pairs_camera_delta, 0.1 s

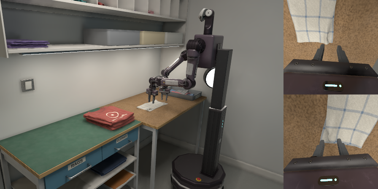R 242 49 2259, -1 96 27, -92 -12 37, 38. L 91 67 2017, -8 95 31, 78 25 -58, 38. Base. Camera 1517, 3 -96 -28

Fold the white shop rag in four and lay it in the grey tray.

R: position x=-5 y=+14 z=+9 rotation rx=-0.1 ry=-2.8 rz=-1.1 | L: position x=+0 y=+0 z=+0 | base forward=+0 left=+0 turn_left=+0.0
